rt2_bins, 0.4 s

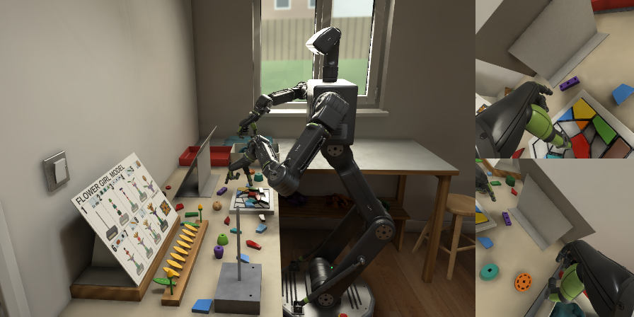R 396 -299 966, 1 0 -100, 95 32 1, 21, tips 16 21 107, 17 72 108, 6 43 74, -10 40 66, -22 39 60. L 411 46 850, 0 1 -100, -99 16 0, 71, tips 15 11 123, 15 -106 124, 6 -43 74, -10 -40 66, -21 -39 60. Base. Camera 249 1473 1438, 11 -94 -31, -99 -11 -2

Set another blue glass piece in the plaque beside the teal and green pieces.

0 128 128 128 128 128 128 198 128 128 128 128 128 128 128 128 128 128 128 128 128 128 128 128 127 130 128 128 128 121 128 117 129 128 142 126 128 128 128 128 128 128 128 128 128 128 128 128
